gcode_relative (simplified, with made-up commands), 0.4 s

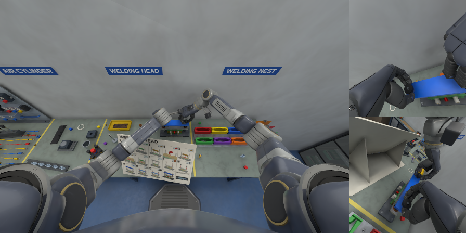R 534 -79 167, 0 -1 -100, -9 100 -1, 20, tips 16 32 123, 24 66 125, 6 66 124, -10 40 63, -21 39 57. L 533 77 170, 1 -1 -100, -94 -33 0, 23, tips 16 -27 124, 24 -65 125, 6 -66 126, -10 -40 64, -22 -39 58. Base. Head 0 54. Camera 107 -1 820, 58 0 -81, 0 -100 0

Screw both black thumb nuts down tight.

T1 G91 G1 X-1.1 Y-0.1 Z-0.1 A0.1 B0.1 C-25.0 S2.0
T1 M100 (thumb) 1.7 10.9 -8.6
T1 M100 (index) -1.3 -7.2 -3.9
T1 M100 (middle) -0.5 -5.9 -2.6
T1 M100 (ring) 0.1 1.2 -5.4
T1 M100 (little) 0.7 1.7 -4.0
T2 G91 G1 X-1.0 Y-0.2 Z0.6 A0.1 B0.1 C-24.9 S0.0
T2 M100 (thumb) 5.0 -38.5 -20.2
T2 M100 (index) -2.6 18.5 -7.6
T2 M100 (middle) -1.0 18.6 -10.3
T2 M100 (ring) 0.1 0.1 -3.2
T2 M100 (little) 0.8 -0.9 -1.5
